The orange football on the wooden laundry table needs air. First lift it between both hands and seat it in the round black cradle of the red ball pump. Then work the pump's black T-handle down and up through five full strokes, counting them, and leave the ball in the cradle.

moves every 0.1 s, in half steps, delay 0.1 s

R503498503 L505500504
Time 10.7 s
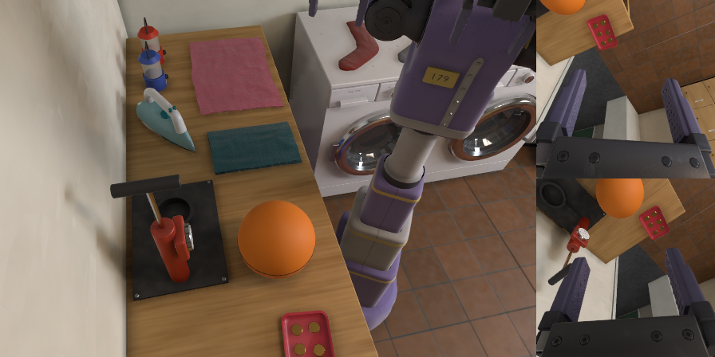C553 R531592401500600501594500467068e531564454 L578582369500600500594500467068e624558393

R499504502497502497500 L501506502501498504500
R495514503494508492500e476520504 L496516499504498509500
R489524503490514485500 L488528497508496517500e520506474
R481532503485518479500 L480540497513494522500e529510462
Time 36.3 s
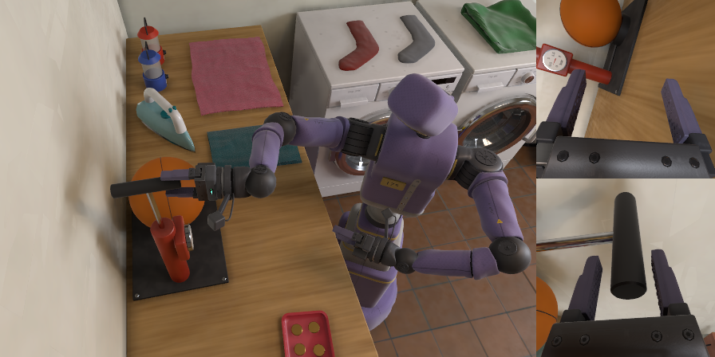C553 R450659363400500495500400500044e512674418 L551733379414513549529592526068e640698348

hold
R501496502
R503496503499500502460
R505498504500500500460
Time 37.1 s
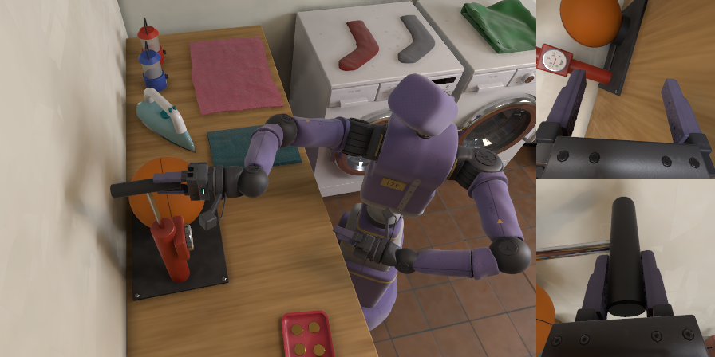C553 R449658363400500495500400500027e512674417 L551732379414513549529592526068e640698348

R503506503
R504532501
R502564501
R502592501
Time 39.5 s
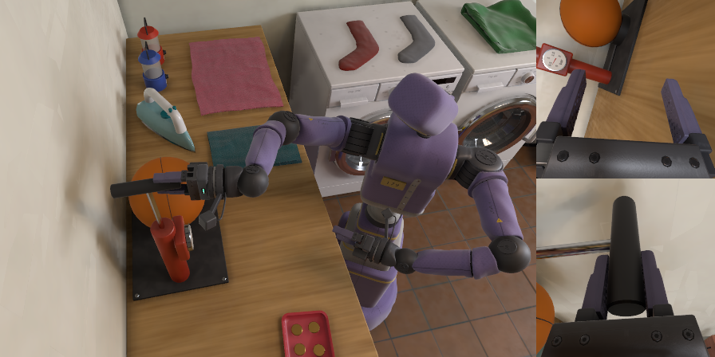C553 R449658363400501495499400499027e514672417 L551732379414513549529592526068e640698348

R502564501
R500594500
R501612498
R499618498
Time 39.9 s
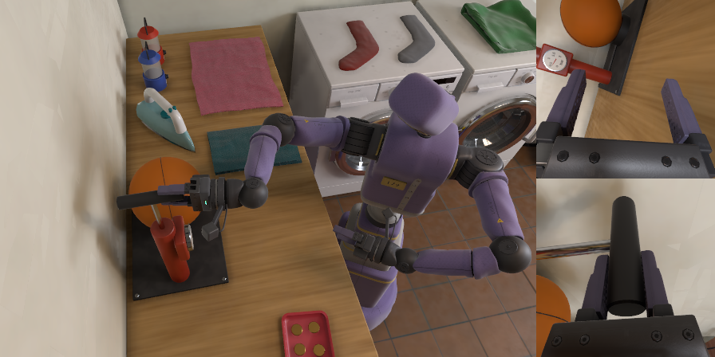C553 R449674363400500495500400500027e510678420 L551732380414513549529592526068e640698348

R497616497e491536493
R497600497
R497580497
R497558497
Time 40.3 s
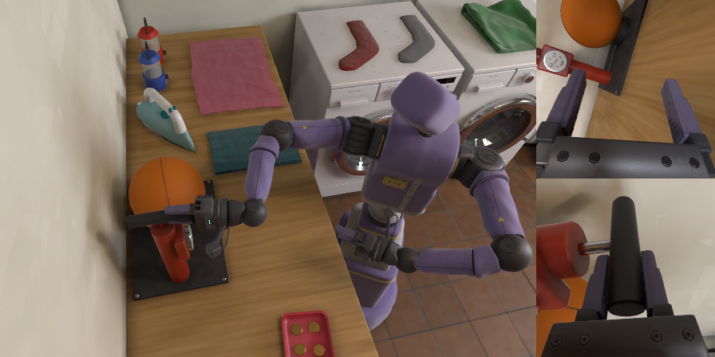C553 R449690363400500495500400501027e509684419 L552732380414513549529592526068e639698348

R497540497
hold
R497524497
R497490497
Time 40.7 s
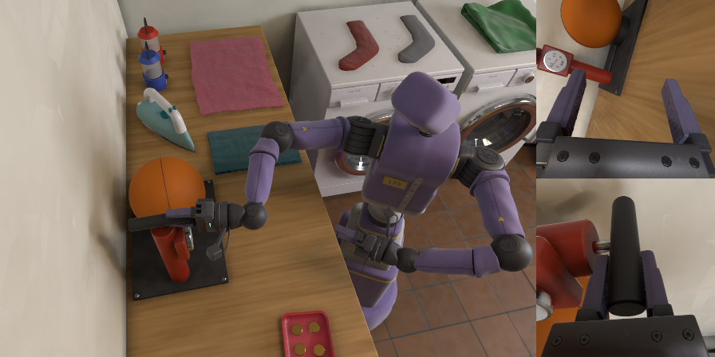C553 R449691363400500495500400501027e509684419 L552732380414513549529592526068e639698348

R499450498
R500422500
R500412500
R502408501
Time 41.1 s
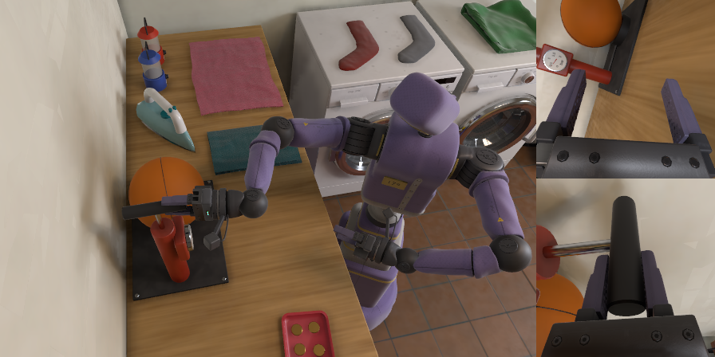C553 R449673363400501495499400499027e511678419 L551732379414513549529592526068e639698348

R504412501
R504438501
R504466501
R504484501
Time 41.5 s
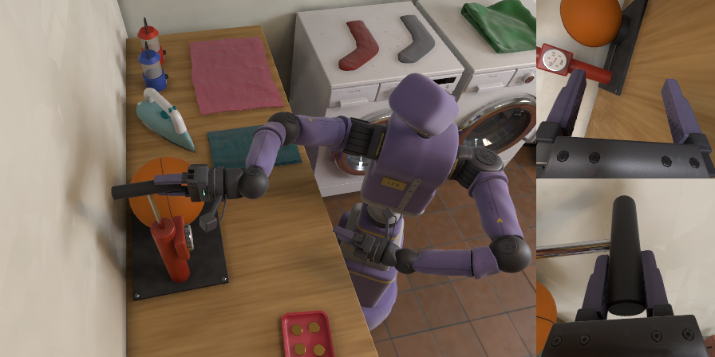C553 R449658363400501495499400499027e514673417 L551732379414513549529592526068e639698348

R504500501
R502530501
R502564499e487520509
R501596498e483532510
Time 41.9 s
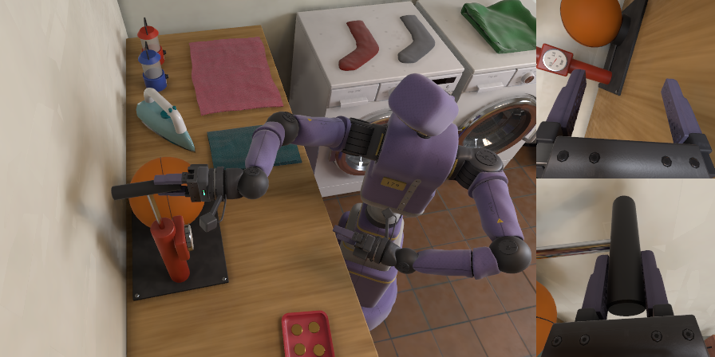C553 R449662363400500495500400499027e513673417 L551732379414513549529592526068e640698348

R499612498e482540503
R499620498e485542500
R497620497
R497602497
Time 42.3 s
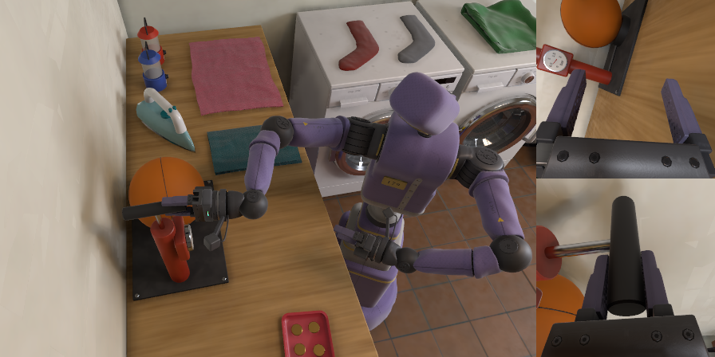C553 R449681363400500495500400500027e510679419 L551732380414513549529592526068e639698348

R497580497
R497556497
hold
R497532497
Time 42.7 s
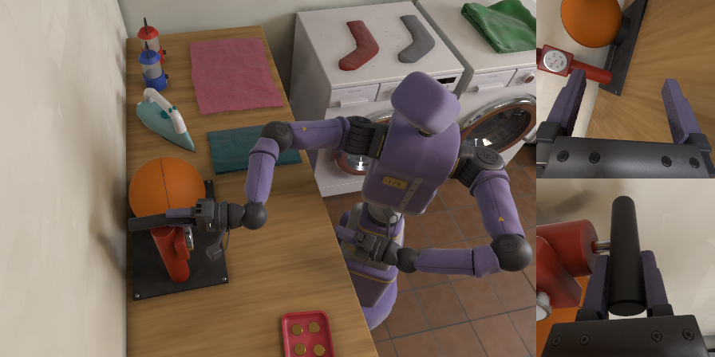C553 R449691363400500495500400501027e509684419 L552732380414513549529592526068e639698348

hold
hold
R497490497
R499448498
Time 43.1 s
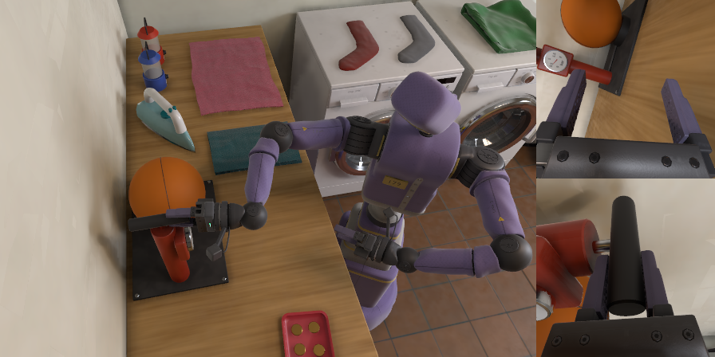C553 R449688363400500495500400500027e509683419 L552732380414513549529592526068e639698348

R501422498
R501412498
R502408499
R502412501
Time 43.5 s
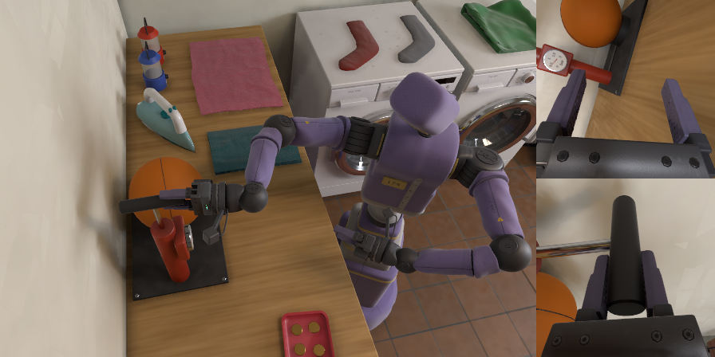C553 R449667363400501495499400499027e512676418 L551732380414513549529592526068e639698348

R504438501
R504466501
R504486501
R504502501
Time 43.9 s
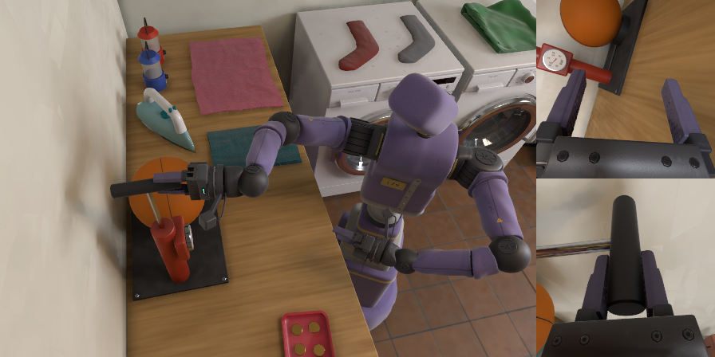C553 R449658363400501495499400499027e514672417 L551732379414513549529592526068e639698348

R502530499
R502564499
R501596498e483532510
R499614498e483536508
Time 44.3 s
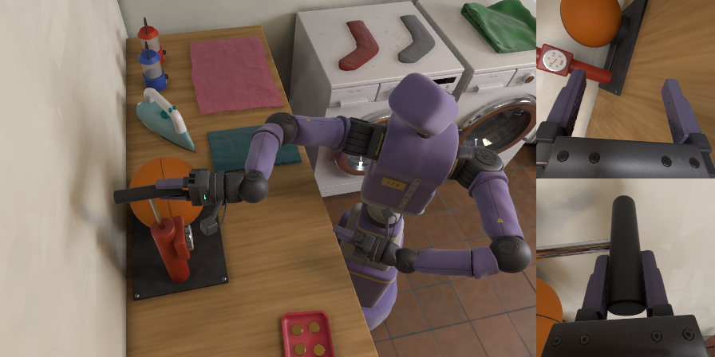C553 R449668363400500495500400500027e511676419 L551732380414513549529592526068e640698348

R499620498
R497620497
R497602497
R497582497
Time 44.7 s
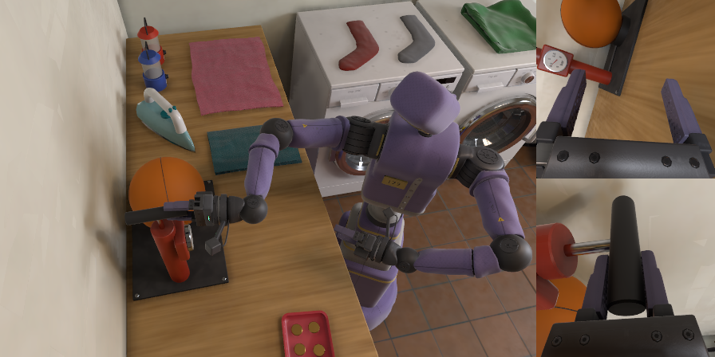C553 R449687363400500495500400501027e509683419 L552732380414513549529592526068e639698348

R497558497
R495542496
hold
R497526497
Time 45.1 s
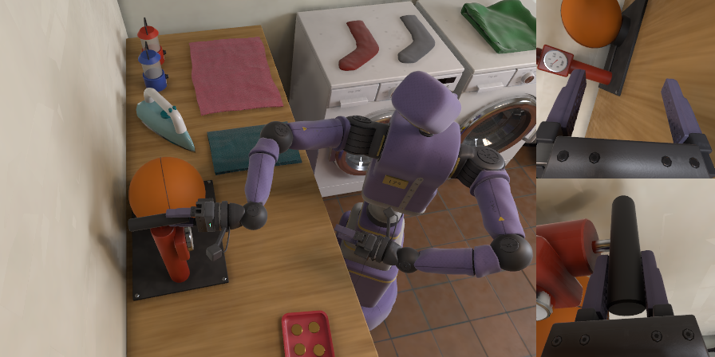C553 R449691363400500495500400501027e509684418 L552732380414513549528592526068e639698349

R497492497
R499450498
R499420498
R501410498
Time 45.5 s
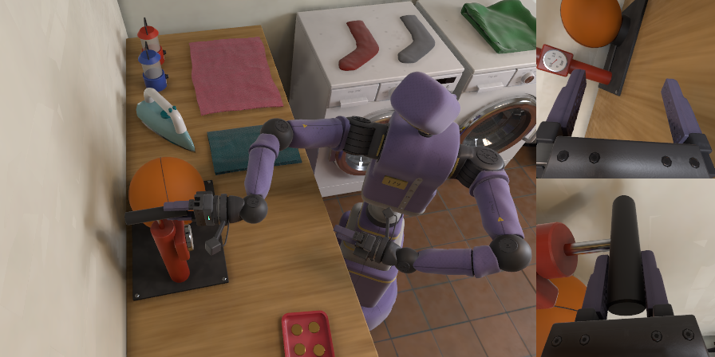C553 R449678363400501495499400500027e510680419 L551732380414513549529592526068e639698349

R502408499
R502414499e521462491
R504438501
R504466501
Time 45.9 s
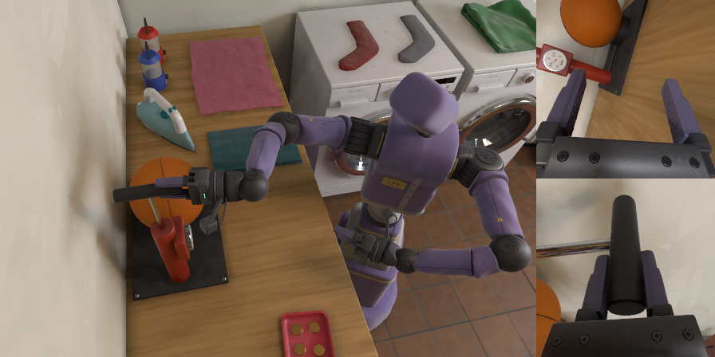C553 R449660363400501496499400499027e513673417 L551732379414513549529592526068e639698348

R504486501
R504502501
R502530499
R502564499
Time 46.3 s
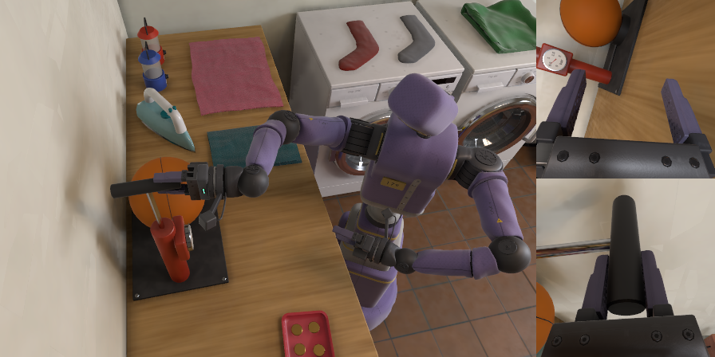C553 R449660363400500496500400499027e513672417 L551732379414513549529592526068e640698348

R501598498
R499614498
R497620497
R497620497
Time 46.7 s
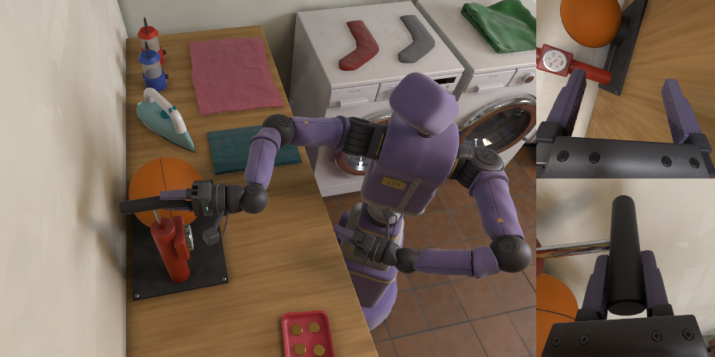C553 R449679363400500495500400500027e510680419 L552732380414513549529592526068e639698348

R497604497
R495582496
R495560496
hold
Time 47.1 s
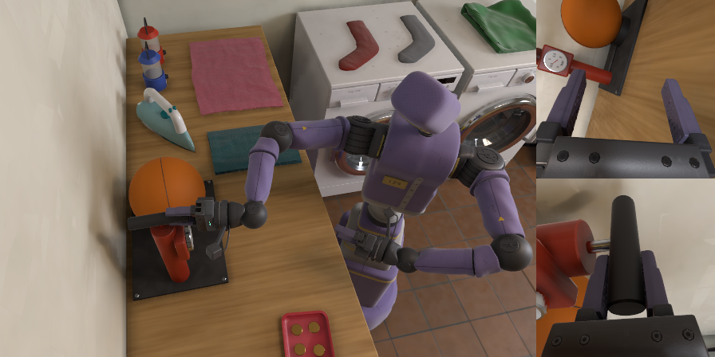C553 R449690363400500495500400501027e509684418 L552732380414513549528592526068e639698349

hold
R495526496
R497490497
R497450497
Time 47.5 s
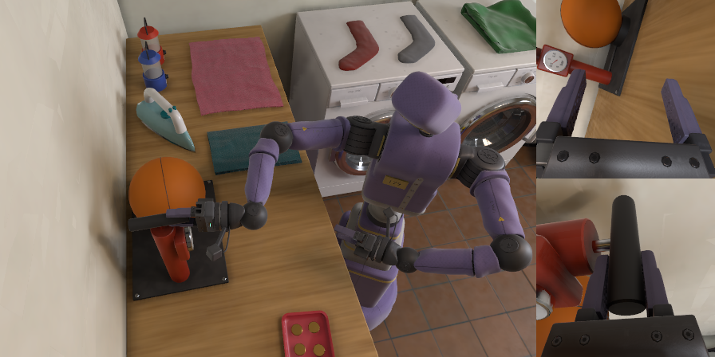C553 R449688363400500495500400500027e509684419 L552732380414513549529592526068e639698349

R499422498e510466501
R501412498e514462495
R501410498e517464492
R502414499
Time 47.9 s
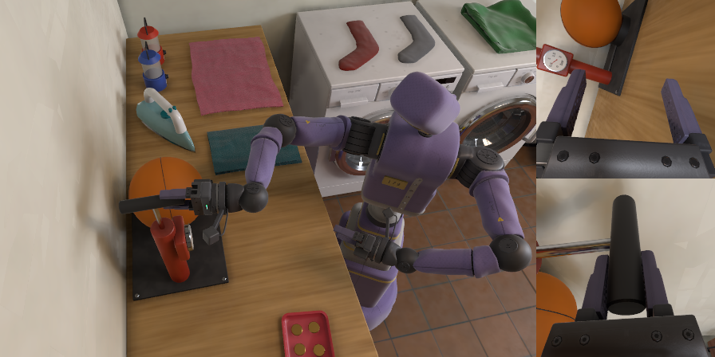C553 R449670363400501496499400500027e511677419 L551732380414513549529592526068e639698349

R502438499
R502466499
R504486501
hold
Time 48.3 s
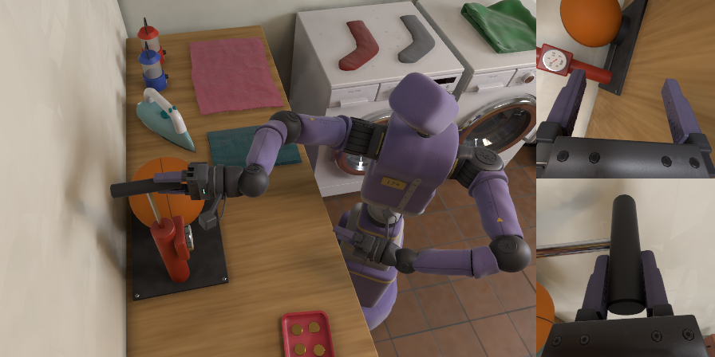C553 R449658363400500495500400499027e514672417 L551732379414513549529592526068e639698348

hold
hold
R502498499498498501540
R502500499498498501540
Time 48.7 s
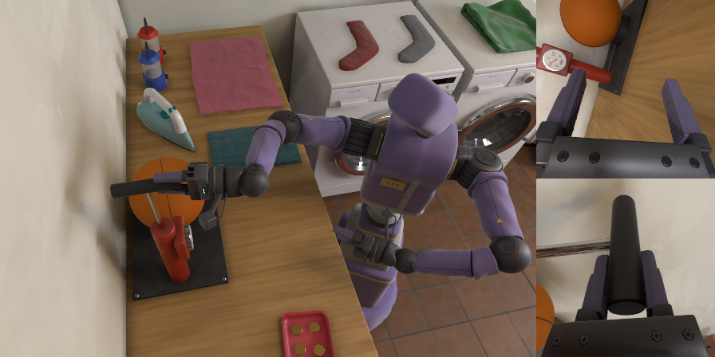C553 R449658363400500495500400500031e514672417 L551732379414513549529592526068e640698348

R502500501499498502537
R507500504500500500500
R523498506
R544498506
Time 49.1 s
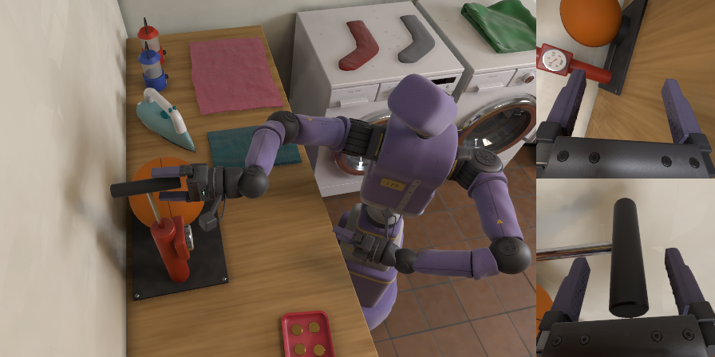C553 R450658363400500495500400500068e513672418 L551732379414513549529592526068e640698348

R569498507
R587498508
R595498508
R593500507
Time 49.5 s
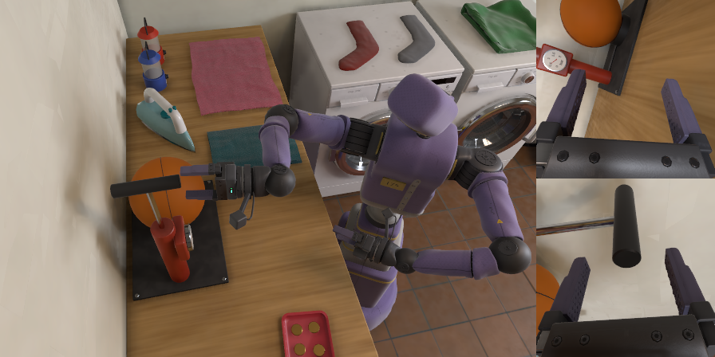C553 R465658363400500494500400500068e513670421 L551732379414513549529592526068e640698348

R575500506
R550500506
R526500503
hold
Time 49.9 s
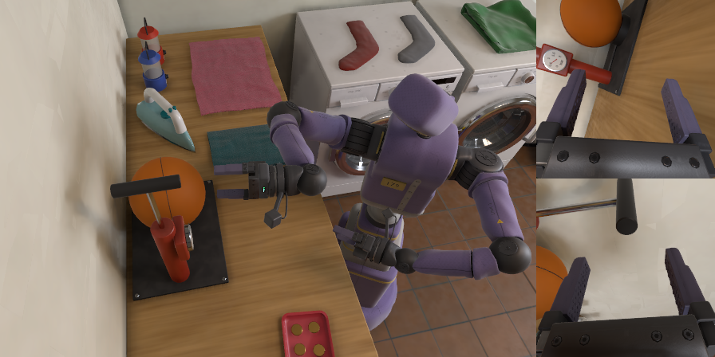C553 R479658364400500495500400500068e515668421 L551732379414513549529592526068e640698348

hold
hold
hold
hold
